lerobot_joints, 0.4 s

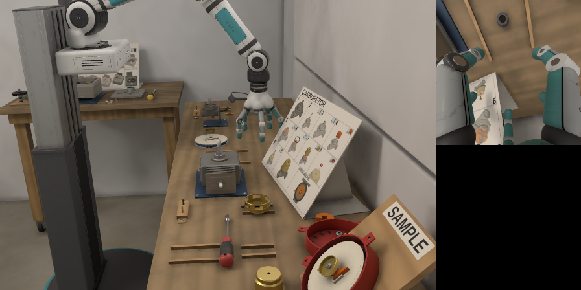R joints 13 60 83 0 36 -31, 647 -131 944, 0 0 -100, 95 31 0, 135, tips 0 -75 147, 72 -24 147, 44 61 147, -44 61 147, -72 -23 147. Torso joints 888. Base. Camera 464 -1649 1446, 2 94 -34, 100 -4 -4
{"j1.pos": 12.7, "j2.pos": 60.0, "j3.pos": 83.3, "j4.pos": 0.1, "j5.pos": 36.4, "j6.pos": -30.9, "grip.pos": 85, "thumb_x.pos": 0.0, "thumb_y.pos": -75.5, "thumb_z.pos": 146.6, "index_x.pos": 71.5, "index_y.pos": -23.6, "index_z.pos": 146.6, "middle_x.pos": 44.0, "middle_y.pos": 61.3, "middle_z.pos": 146.9, "ring_x.pos": -44.4, "ring_y.pos": 61.2, "ring_z.pos": 146.7, "little_x.pos": -71.8, "little_y.pos": -23.4, "little_z.pos": 146.6, "t1.pos": 888.5, "forward.pos": 0.0, "left.pos": 0.0, "turn_left.pos": 0.0}

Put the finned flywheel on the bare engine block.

{"j1.pos": 12.8, "j2.pos": 60.1, "j3.pos": 83.2, "j4.pos": 0.3, "j5.pos": 36.5, "j6.pos": -30.8, "grip.pos": 86, "thumb_x.pos": 0.0, "thumb_y.pos": -74.7, "thumb_z.pos": 146.4, "index_x.pos": 70.8, "index_y.pos": -23.6, "index_z.pos": 146.5, "middle_x.pos": 43.6, "middle_y.pos": 60.7, "middle_z.pos": 146.6, "ring_x.pos": -45.7, "ring_y.pos": 60.8, "ring_z.pos": 146.6, "little_x.pos": -71.1, "little_y.pos": -23.4, "little_z.pos": 146.5, "t1.pos": 888.5, "forward.pos": -1.5, "left.pos": -17.3, "turn_left.pos": -0.1}
